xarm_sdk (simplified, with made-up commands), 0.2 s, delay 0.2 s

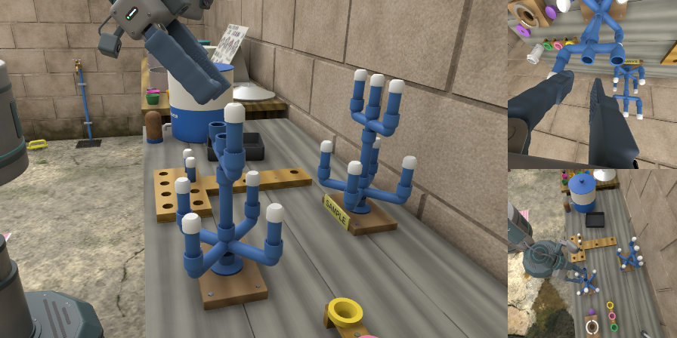R 366 -659 302, 48 -47 -74, 71 71 1, 31. Camera 100 -1097 401, 56 73 -40, 80 -60 2
arm.set_servo_cartesian([365.5, -659.0, 301.7, 179.3, 42.1, 134.7])
arm.set_gripper_position(294)

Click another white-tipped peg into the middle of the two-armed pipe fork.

arm.set_servo_cartesian([392.9, -567.6, 258.2, 179.5, 42.0, 140.6])
